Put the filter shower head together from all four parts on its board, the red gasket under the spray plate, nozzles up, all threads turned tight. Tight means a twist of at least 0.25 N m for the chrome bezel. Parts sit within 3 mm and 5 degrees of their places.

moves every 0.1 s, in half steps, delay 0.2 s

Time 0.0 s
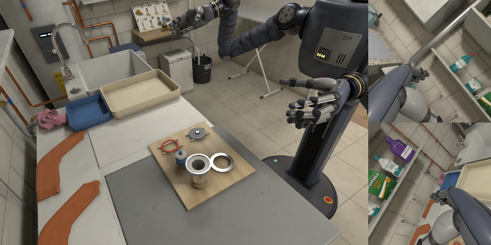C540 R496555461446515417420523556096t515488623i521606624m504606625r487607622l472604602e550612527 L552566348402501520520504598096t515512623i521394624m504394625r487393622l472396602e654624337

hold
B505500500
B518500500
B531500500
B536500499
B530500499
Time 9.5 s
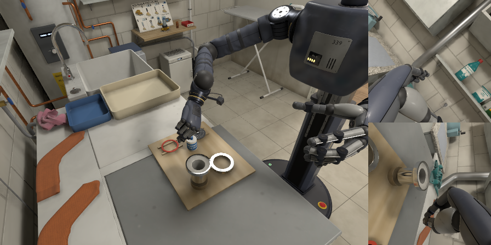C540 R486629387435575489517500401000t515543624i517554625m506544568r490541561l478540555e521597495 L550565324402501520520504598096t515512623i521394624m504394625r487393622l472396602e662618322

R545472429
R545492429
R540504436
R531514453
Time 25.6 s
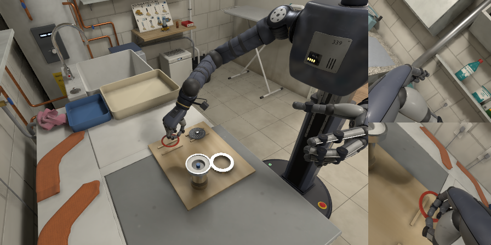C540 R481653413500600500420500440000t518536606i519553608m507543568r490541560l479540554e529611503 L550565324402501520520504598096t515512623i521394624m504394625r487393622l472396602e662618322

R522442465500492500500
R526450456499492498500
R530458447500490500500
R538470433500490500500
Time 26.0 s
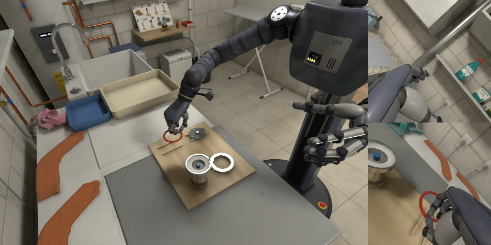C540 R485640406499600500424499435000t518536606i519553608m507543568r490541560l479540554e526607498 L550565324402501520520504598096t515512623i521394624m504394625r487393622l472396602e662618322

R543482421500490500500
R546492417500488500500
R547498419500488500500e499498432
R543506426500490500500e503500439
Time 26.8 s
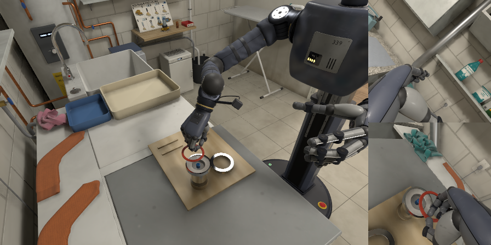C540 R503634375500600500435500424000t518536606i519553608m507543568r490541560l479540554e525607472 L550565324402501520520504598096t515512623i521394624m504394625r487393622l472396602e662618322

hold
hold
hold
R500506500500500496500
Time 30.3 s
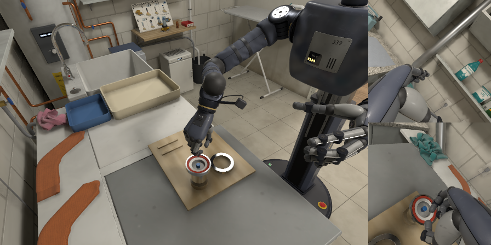C540 R506632372504600502438504422011t517529607i518565608m507544574r491540566l478539560e525606468 L550566323402501520520504598096t515512623i521394624m504394625r487393622l472396602e662618322

R498516595510474526500
R500516598511474528500e502490606
R500518598511474528500e507482608
R499520597511472528500
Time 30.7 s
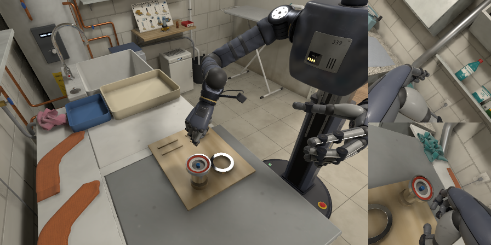C540 R504635392482598507453498412018t517524607i517570608m507544574r491540566l478539560e524606492 L550565324402501520521504598096t515512623i521394624m504394625r487393622l472396602e662618322

R496526596511472528500
R497536593511474528500
R499544585510474526500
R500550573509476525500
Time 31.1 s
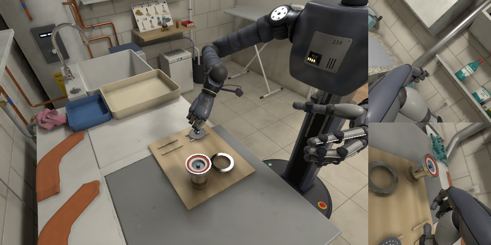C540 R502640414459591508473497404018t517524607i517570608m507544574r491540566l478539560e529601516 L550565324402501520521504598096t515512623i521394624m504394625r487393622l472396602e662618322

R500544553508482518500
R500530532507488512500
R501516513503494505500
R499506503
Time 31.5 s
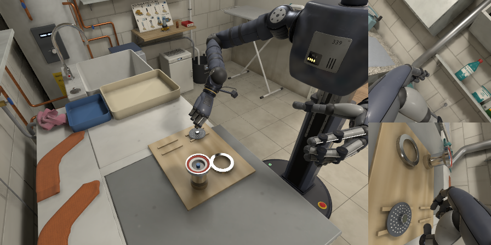C540 R501649428443582506490500401018t517524607i517570608m507544574r491540566l478539560e535598529 L550565324402501520520504598096t515512623i521394624m504394625r487393622l472396602e662618322

hold
hold
hold
hold
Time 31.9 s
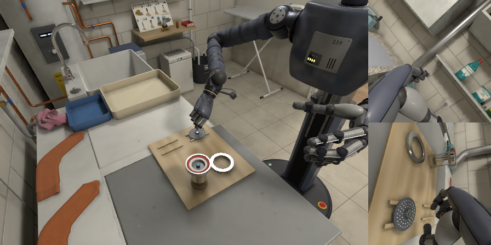C540 R501651429442581505491500400018t517524607i517570608m507544574r491540566l478539560e536598529 L550565324402501520520504598096t515512623i521394624m504394625r487393622l472396602e662618322

R500514500
R499528498
R499538498
R502542499498500501500
R500538500
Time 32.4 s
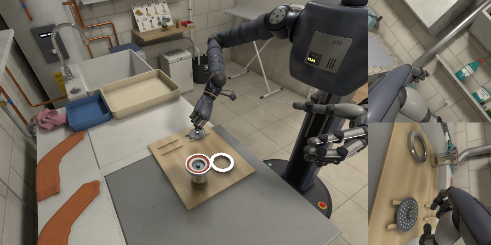C540 R500655429442581505491500400018t516524607i517570608m507544574r491540566l478539560e536600528 L550565324402501520520504598096t515512623i521394624m504394625r487393622l472396602e662618322

R500530500
R500522500
R502516499t501504500i501495500
R500508500t501505500
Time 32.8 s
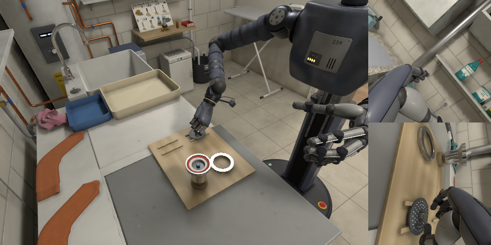C540 R500662429442581505491500400018t517524607i517570608m507544574r491540566l478539560e538604527 L550565324402501520520504598096t515512623i521394624m504394625r487393622l472396602e662618322

R501504502i501495500
R501502502i500495500
Rt500501500i500495500
Rt500502500i500495500
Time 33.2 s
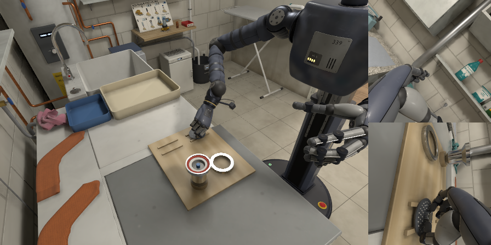C540 R501664429442581505491500400011t517528607i518565608m507544574r491540566l478539560e538604527 L550565324402501520520504598096t515512623i521394624m504394625r487393622l472396602e662618322

Rt500503500i501494500
Rt500500499i500498499
Rt501503498i501496497m500500498r499501499l500500498
R500498500t501507496i501494495m500500497r500500497l501500497
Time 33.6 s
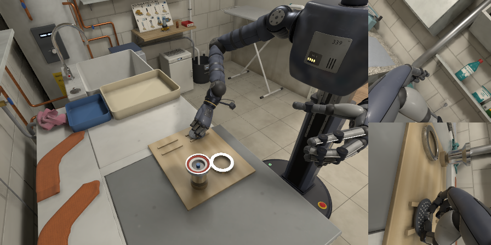C540 R501664429442581505491500400007t517529607i518560609m507544574r491540566l478539560e538604527 L550565324402501520520504598096t515512623i521394624m504394625r487393622l472396602e662618322

R499484498m500500497r500500497
R500466491t500507497i502491496m500500497r500500497l501501497
R500446475m500500497r500500497
R499432457m500500497r500500497l500501498
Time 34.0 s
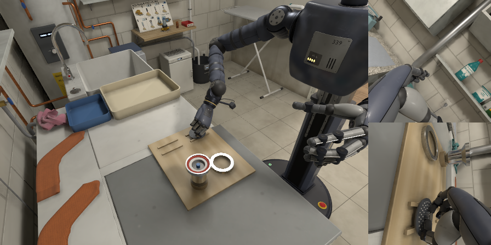C540 R501663429442581505491500400006t518531606i518561608m507544572r490540563l479539557e538604527 L550566324402501520520504598096t515512623i521394624m504394625r487393622l472396602e662618322

R496424447m500500497r500500497l500500498e465490458
R497422442
R497424437m500500497r500501497l500501498
R498430430
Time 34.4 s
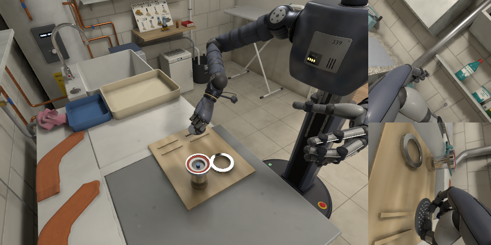C540 R500647419442581505491500400006t518531607i519560608m507544567r490540559l479540554e531601519 L550566324402501520520504598096t515512623i521394624m504394625r487393622l472396602e662618322

R497444421500498500500m500500497l500501498
R496460411r499501499
R495478404
R496492402m500501499r499501499l500501499
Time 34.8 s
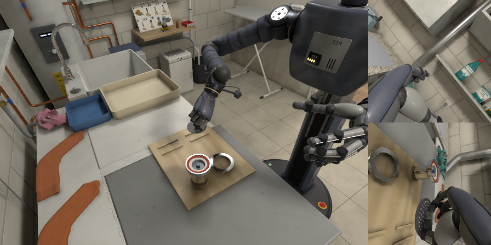C540 R500633402442581504492500400006t518531607i519560608m507544564r490541557l478541552e524602500 L550565324402501520520504598096t515512623i521394624m504394625r487393622l472396602e661618322

R496498402
R497500403
R498506414r500502500e503496418
R496510427
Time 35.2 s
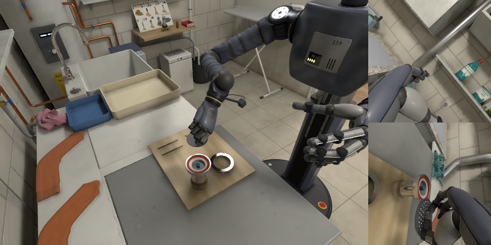C540 R499631383442581505492500400006t518531607i519560608m507545563r490542556l478542551e523604483 L550566324402502520520504598096t515512623i521394624m504394625r487393622l472396602e661618322

R496516447498498501500
R499522466
R498514485
hold
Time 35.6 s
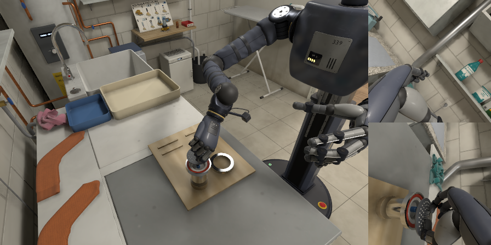C540 R499634366442581505493500400006t518531607i519561608m507545563r490543556l478542551e525604466 L550566323402501520520504598096t515512623i521394624m504394625r487393622l472396602e662618322

hold
R500500500
R500502500
R500508500497500502500
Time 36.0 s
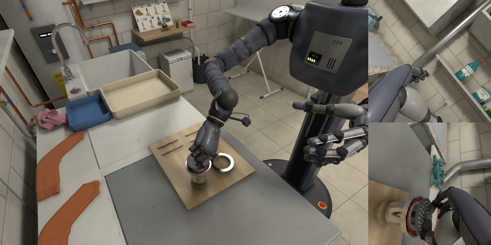C540 R499635365442581504493500400006t518531607i519561608m507545563r490543556l478542551e525604466 L550565324402501520520504598096t515512623i521394624m504394625r487393622l472396602e662618322

R501514502495500503500
R501514502
R500510500499500503500
R500508500
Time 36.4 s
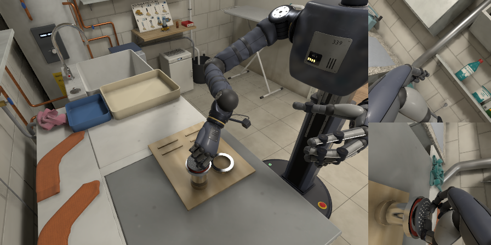C540 R499637365441581502493497400006t518531607i519561608m507545563r490543556l478542551e526606467 L550566324402501520520504598096t515512623i521394624m504394625r487393622l472396602e662618322

R500508500500500500500
hold
hold
hold
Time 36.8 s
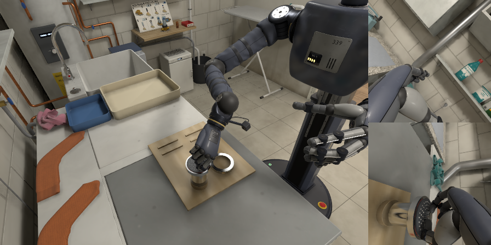C540 R499639365440580502493497400006t518531607i519561608m507545563r490543556l478542551e526607467 L550566324402501520520504598096t515512623i521394624m504394625r487393622l472396602e662618322

Rt500503499i500495498
Rt501500500i500499500
Rt500498500i500501500
Rt500497500i500503500
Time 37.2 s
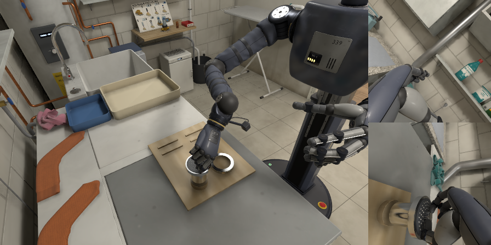C540 R499639365440580502493497400007t518531607i518561609m507545563r490543556l478542551e526607467 L550565324402501520520504598096t515512623i521394624m504394625r487393622l472396602e662618322

Rt499495501i500504499
Rt499496500
Rt500499499i500503499m500499504r500499502l500499501
Rt500501499i499502500m500498507r500498506l501498505
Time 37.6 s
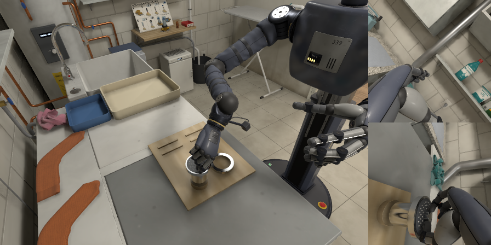C540 R499639365440580502493497400013t518527607i518564608m507545563r490543556l478542551e526607467 L550565324402501520520504598096t515512623i521394624m504394625r487393622l472396602e662618322

R500494500i499501500m500498507r500499504l500498504
R500484500m500500506r500497504l501498506
R503472501m500501504r500499504
R505462504m500501503r500499504l501499504
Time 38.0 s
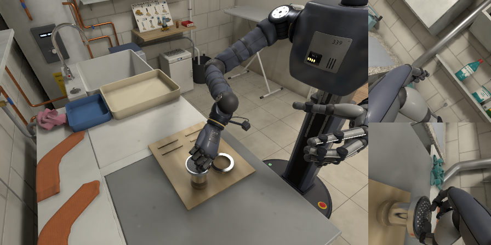C540 R499637365440580502493497400013t518527606i517567608m507543571r490541561l478540555e526606467 L550565324402501520520504598096t515512623i521394624m504394625r487393622l472396602e662618322

R506460506r500500502
R506468506r500500502l500500501
R505480504
R503492501
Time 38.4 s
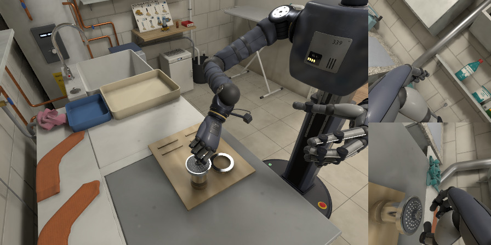C540 R499630366440580502493497400013t518527606i517567608m507544574r490540565l479539559e525604467 L550565324402501520520504598096t515512623i521394624m504394625r487393622l472396602e662618322

hold
hold
hold
Rt500499501i500503501m499500501
Rt500488510i499515505m499504513r500499505l501500501
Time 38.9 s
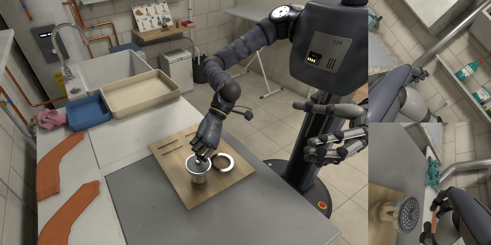C540 R500629366440580502493497400013t518527606i517567608m507544574r490540566l478539559e524603467 L550566324402501520520504598096t515512623i521394624m504394625r487393622l472396602e662618322

Rt500467515i500540507m498526535r498509529l501500515
Rt497448505i502550501m498564538r495545548l497521541
Rt497452492i505541495m499578520r494576537l492563539
Rt497469485i504523492m500556500r496576510l489583508
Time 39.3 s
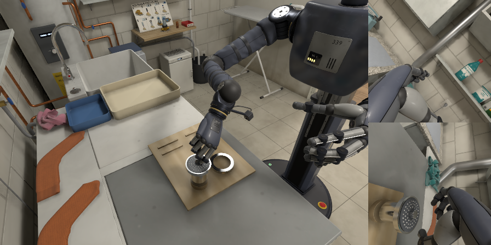C540 R500629366440580502493497400055t518506620i516595616m505557600r490542585l480537569e524603467 L550565324402501520520504598096t515512623i521394624m504394625r487393622l472396602e662618322

Rt499487489i502511494m500525493r502548491l491563484
Rm500510495r504520491l498528480
Rr503508495l501508491
R508500507500498496500t500506506i500493507m500494507r501491507l504490510 L501510502498502497500t500492501i500508501m500508500r500508500l500506503
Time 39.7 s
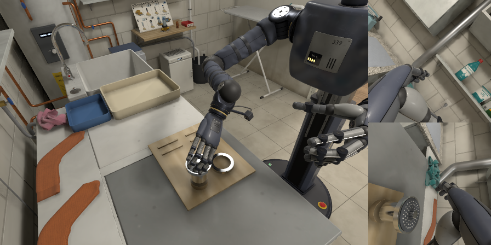C540 R500629366440580502493497400096t515464607i521628608m504626610r485625608l467620589e524603467 L550565324402501520520504598096t515512623i521394624m504394625r487393622l472396602e662618322

R521502518502492487500t500512510i500489510m500489510r500488509l503489511 L500528504497506490500t500495501i500502501m500501500r500506500l500504502
R540504535503486477500i500489509m500488509r500488509l502489510 L501552506494510481500t500481504i500510503m500507501r500508500l500505503
R559508549504480466500t500509506i500487509m500487508r500489508l501495504 L503574510489514472500t500496500i500505500m500505500l500499500e549466482
R571520557506474458500t501505503i500489507m500494503r500496503l500496503 L502590512485518465500i500503500m500504500l500499500e551456476
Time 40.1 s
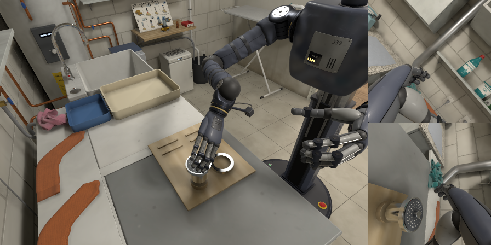C540 R504629368446584501497499400096t515472614i521621615m504621617r487619614l472613596e524603469 L550570324403507523524505597093t515506624i521398625m504397625r488399622l472400605e664617322

R569534558507472455500t500504502i500494504m500495503r500495503 L501596513486520462500i500499498m500503499l500502501e541458479
R557554549507474455500t500504502i500496502m500497502r500497502 L500598512486520462500t500496501i500501500m500503500r500501500e527460483
R541572537507474455500t500506503 L500600512486520462500t500479501i500510501m500507500e515466485
R526574522505478460500t500502500i500496501m500499500 L500598512486518462500t500501500i500501500m500501500e500476488
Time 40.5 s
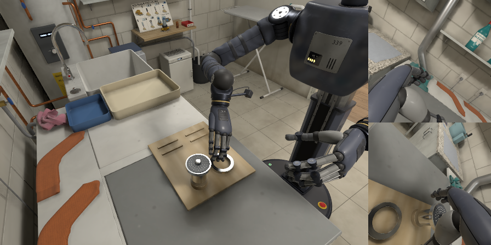C540 R519635381474596497516502401096t515480619i521610622m504612622r487612619l472607600e523604481 L551591327413535534538506592083t515502624i521403626m504403625r488403622l472401605e674609318

R510558510505484472500t500511503i500491503m500494502 L500594512487518464500i500497499m500498500
R504534503503492485500t500502501i500499500m500499500 L500578512490516469500
R503514501501496493500t500511503i500496501m500497500 L500556509492510477500
Rt500496500i500505498m500502500 L500532504495506487500
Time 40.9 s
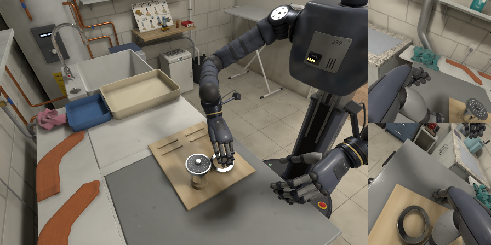C540 R525649385498600500531500405096t515488621i521603624m504607624r487610621l472607601e526609485 L551614330431560541552502586079t515499625i521405626m504405625r488404622l472402606e675604316

Rm500502500
hold
hold
hold
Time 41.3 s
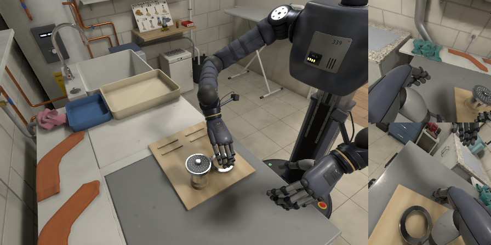C540 R525650385500600500532500405096t515485622i521608623m504609624r487610621l472607601e526610485 L551620331438567541555500583083t515502625i521404625m504404625r488404622l472402606e673604315

hold
R498514501 L501500502
R498528501
R500538500
R499540498
R499538498
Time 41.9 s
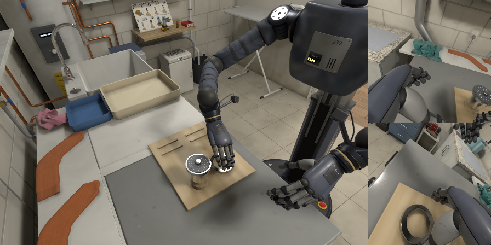C540 R525654385500600500532500405096t515485622i521608623m504609624r487610621l472607601e527612485 L551620331438567541555500583083t515502625i521404625m504404625r488404622l472402606e673604316

R500532500
R500522500
R501516502t500506502i500498502m500496502r500494501l500495503
R501510502t500512503i500491503m500488502r500488501l500494503
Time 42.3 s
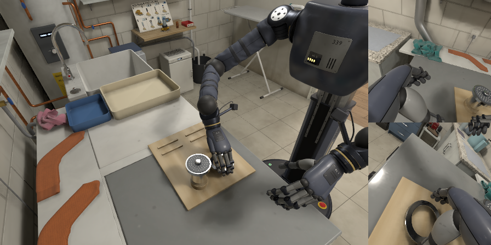C540 R524662385500600500532500405096t515485622i521608623m504609624r487610621l472607601e529614484 L551620331438567541555500583083t515502625i521404625m504404625r488404622l472402606e673604316

R500504500i500489502
Rt500501500i500501500m500502500r500499500
Rt500505502i500500501m500502500r500501500l499500500
Rt500514503i500495502m500495500r500499500
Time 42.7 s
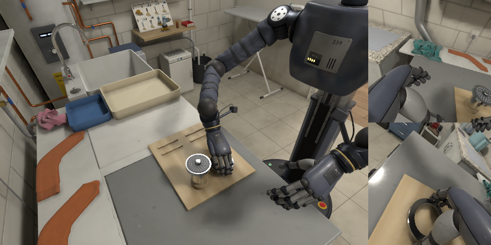C540 R525664385500600500532500405090t515494624i521600625m504599626r487599622l473598605e530615484 L551620331438567541555500583083t515502625i521404625m504404625r488404622l472402606e673604316

Rt501521502i500486502m500491500r500497500l499500500
Ri500488502r500494500l500499501
hold
R500498500
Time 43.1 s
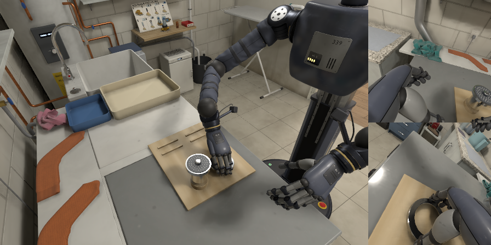C540 R525664385500600500532500405087t515497625i521600626m504600625r487598622l472596607e529615484 L551620331438567541555500583083t515502625i521404625m504404625r488404622l472402606e673604316

R500486500t500516501i499490502
R500468500
R501446502500498500500e482474501
R501428502500494500500 L498500501t500499500i500502500m500502500r500502500l501502501
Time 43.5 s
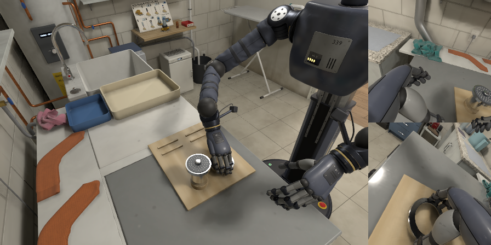C540 R524663385500600500532500405087t516498625i522600625m504600625r487595622l472595607e529615484 L551620331438567541555500583083t515502625i521404625m504404625r488404622l472402606e673604316

R500416500500492500500 L489510509502500503500t500494501i500504501
R500410500500492500500 L476522518505500509500t500499500i500502500
R496408497500490500500 L461538529510500513500t500493501i500505501m500502500
R491412491502490499500 L447552536511500517500t500502499i500499500m500501500
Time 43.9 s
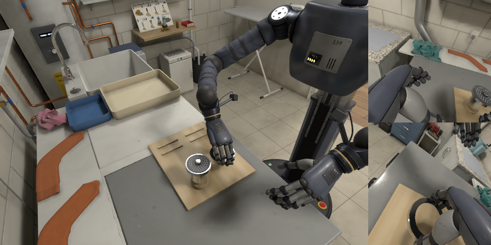C540 R525648385500600500535500406087t515498625i521600625m504600625r487595622l472596607e525608484 L550621332437566542555500583080t515500625i521406625m504405625r488405622l472404607e672606316

R469438474502492499500 L439558543513500520500t500495500i500503500m500502500
R443466456500492500500 L436560545514500522500t500504499i500498499m500499500
R431486447500492500500 L434560546514500522500m500499500e458572565
R429496443500492500500 L434558546514498522500e455566571
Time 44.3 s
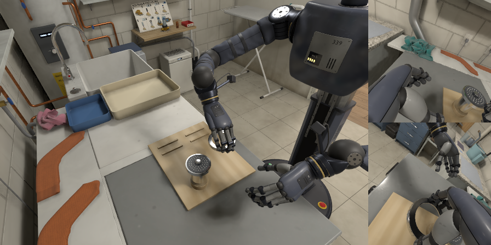C540 R521630382500600500541500409087t515498625i521600625m504600625r487595622l472596607e521600478 L539630340430554547556500583075t515497625i521408626m504407625r488405622l473404607e665620324

R436504446500492500500t499516501m501494500 L436554545513498520500e453560576
R445510455500492500500 L442546544512500518500
R460516470499494503500 L457532533511500515500
R477520483 L472522520508498510500
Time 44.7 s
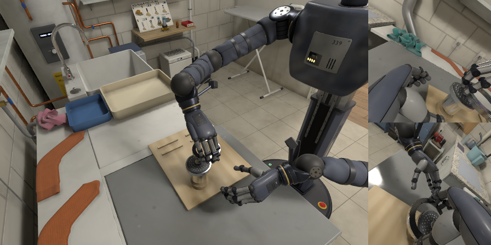C540 R505629369501600500548500412087t515498625i521600626m504600625r487595622l472596607e523593456 L522644351422535552556500583079t515500624i521406625m504406625r488405622l473404607e652637343

R490514494 L487510510503498505500
hold
R500500500
hold
